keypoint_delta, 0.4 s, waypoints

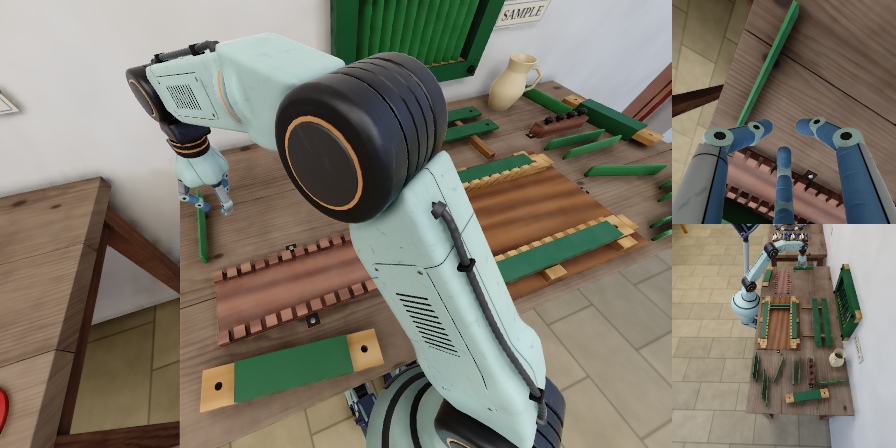R -271 436 368, -8 100 -3, 94 9 34, 32, tips 0 -24 147, 21 12 147, -21 12 146. Base. Head -20 54. Camera 520, 0 81 58, 100 0 0

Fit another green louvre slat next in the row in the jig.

R427510497521506510513498507t500500500i500500500m500500500 B500500500
